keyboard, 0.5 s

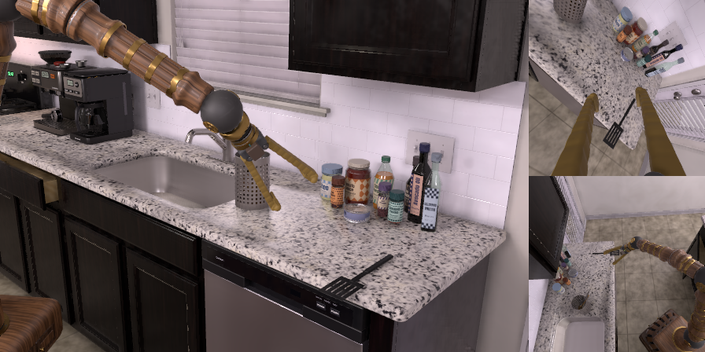R 77 477 1361, 53 72 44, 78 -62 8, 97. Camera 684, 0 31 95, 100 -1 0

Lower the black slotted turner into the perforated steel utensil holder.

> d29 f50 s83 i15 e12 j8
